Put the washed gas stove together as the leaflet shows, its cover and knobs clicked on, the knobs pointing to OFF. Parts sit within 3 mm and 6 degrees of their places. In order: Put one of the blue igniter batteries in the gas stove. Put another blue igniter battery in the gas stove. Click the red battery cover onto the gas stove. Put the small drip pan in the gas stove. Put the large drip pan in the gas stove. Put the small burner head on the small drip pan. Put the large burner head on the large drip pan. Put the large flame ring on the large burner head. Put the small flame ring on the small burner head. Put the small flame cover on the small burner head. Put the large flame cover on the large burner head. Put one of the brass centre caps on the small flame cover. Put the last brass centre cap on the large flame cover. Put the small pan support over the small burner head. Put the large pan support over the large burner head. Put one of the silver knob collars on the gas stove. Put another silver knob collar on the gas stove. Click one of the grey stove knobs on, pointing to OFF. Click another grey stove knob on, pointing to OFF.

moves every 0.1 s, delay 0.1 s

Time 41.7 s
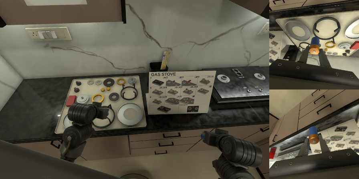C550 R590648305513583554403500524032e573646212 L459648338513583554403500525032e427645249

hold
L499499500
L498499500
hold
hold
hold
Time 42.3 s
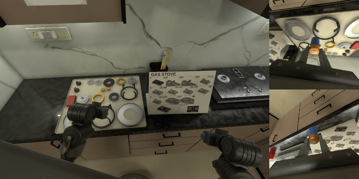C550 R590648305513583554403500524032e573646212 L458648338513583554403500524032e427646249

B500500498
B500500492
B500500483
B500500474
B500500466
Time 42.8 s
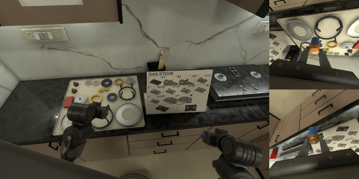C550 R590648305514583554403500524032e573646212 L459648338513583554403500524032e427646249

R501500499 B500500458
L501499500 B500500450
B500500444
R500499499 B500500438
B500500431
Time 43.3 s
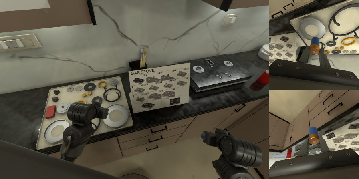C550 R590648305513583554403500524032e573646212 L459648338513583554403500524032e427646249

B500500426
L501500499 B500500422
R501500499 B500500419
B500500416
L500499500 B500500415
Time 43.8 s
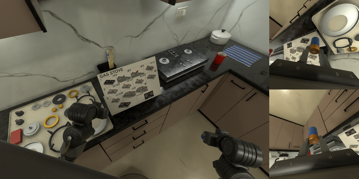C550 R590648305513583554403500524032e572646212 L459648338513583554403500524032e427646249

B500500414
B500500414
B500500415
B500500417
B500500420
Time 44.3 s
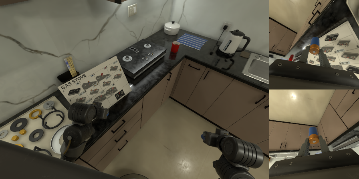C550 R590648305513583554403500524032e572646214 L459648338513583554403500524032e426646247

B500500424
B500500429
B500500434
R499499500 B500500441
L499499499 B500500447
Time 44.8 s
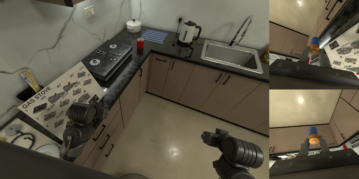C550 R590648305513583554403500524032e572646213 L459648338513583554403500524032e426646248

B500500454
B500500462
L499500500 B500500471
B500500480
R499499501 B500500488
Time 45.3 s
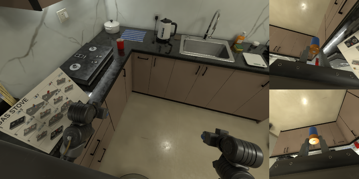C550 R590648305513583554403500524032e572646212 L459648338513583554403500524032e427646249

L499499499
hold
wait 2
L500500500
hold
hold
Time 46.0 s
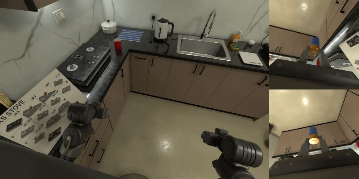C550 R590648305513583554403500524032e573646212 L458648338513583554403500524032e427646249

hold
B502500500
B506500500
B512500500
B518500500
B524500499
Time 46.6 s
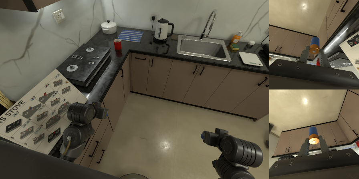C550 R590648305514583554403500524032e573646213 L459648338513583554403500524032e427646250

B530500499
B535500499
B540500500
B544500500
B549500499
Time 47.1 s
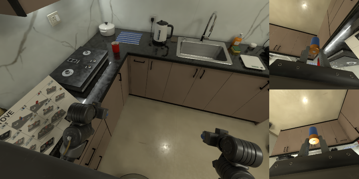C550 R590648305514583554403500524032e573646213 L458648338513583554403500524032e427646249

B553500499
B557500499
B562500499
B565500499
B568500499
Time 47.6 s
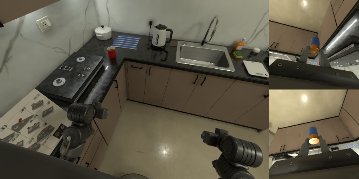C550 R590648305514583554403500524032e574646216 L458648338513583554403500524032e428646253

B570500499
B572500499
B574500499
B576500499
B577500499
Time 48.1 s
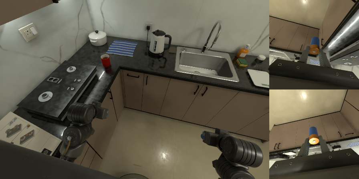C550 R590648305514583554403500524032e574646217 L458648338513583554403500524032e428646253

B576500499
B577500499
B577500499
B576500499
B576500499
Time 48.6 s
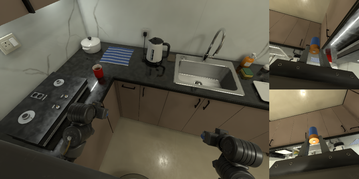C550 R590648305513583554403500524032e574646216 L458648338513583554403500524032e428646253

B574500499
B571500499
B568500499
B566500499
B563500499
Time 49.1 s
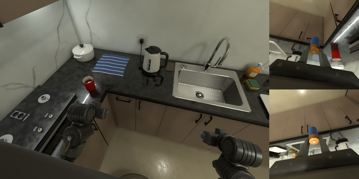C550 R590648305513583554403500524032e573646215 L458648338513583554403500524032e428645252

B559500499
B555500499
B551500499
B547500500
B542500500
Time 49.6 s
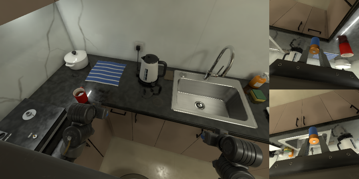C550 R590648305513583554403500524032e573646214 L458648338513583554403500524032e428645251

B537500500
B532500499
B526500499
B521500500
B515500500
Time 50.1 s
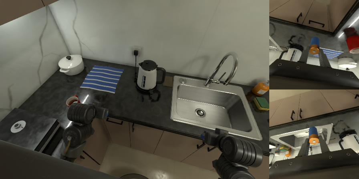C550 R590648305513583554403500524032e573646212 L458648338513583554403500524032e427645249

B510500500
B504500501
B501500506
B499500515
B500500526
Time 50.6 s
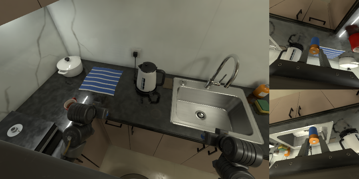C550 R590648305513583554403500524032e572646212 L458648338513583554403500524032e427645248

B500500537
R499500502 L499500500 B500500548
L499500500 B500500556
R499499500 L498499499 B500500563
B500500570
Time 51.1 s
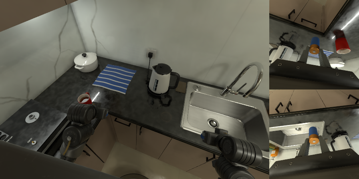C550 R590648305513583554403500524032e572646212 L458648338513583554403500524032e427645248

B500500576
R499499500 B500500580
B500500582
B500500583
B500500582
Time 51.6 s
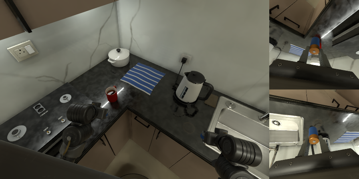C550 R590648305513583554403500524032e573646212 L458648338513583554403500524032e427645248

B500500580
B500500576
B500500571
B500500565
B500500557
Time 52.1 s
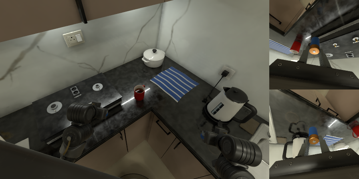C550 R590648305514583554403500524032e573646212 L458648338513583554403500524032e427646248

B500500548
R501500499 B500500539
B500500529
L501500500 B500500517
R501499498 L502500500 B500500506
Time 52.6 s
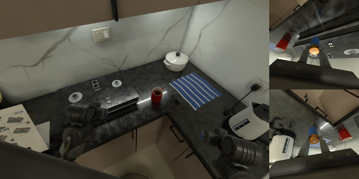C550 R590648305514583554403500524032e573646212 L458648338513583554403500525032e427646249

hold
hold
hold
hold
L494500515
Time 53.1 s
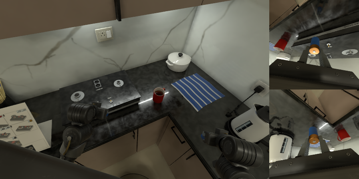C550 R590648305513583554403500524032e573646212 L458648338513583554403500524032e427646249

L488500531499500500500
L484499546500500501500
L480499555
L477500560499499501500
L476500561497499501500
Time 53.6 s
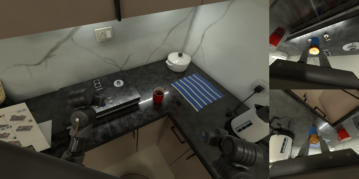C550 R590648305513583554403500524032e572646212 L450648361513584553403499525032e441645269

L476500560494499502500
L475500560492499503500
L475500560491499502500
L476499560491500502500
L476499559493500502500
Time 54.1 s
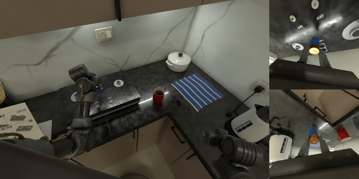C550 R590648305514583554403500524032e573646212 L438649392510591541403500524032e443632301

L477498557495500502500
L480499550496499501500
L483499542497499501500
L488507527
L493513513499500501500
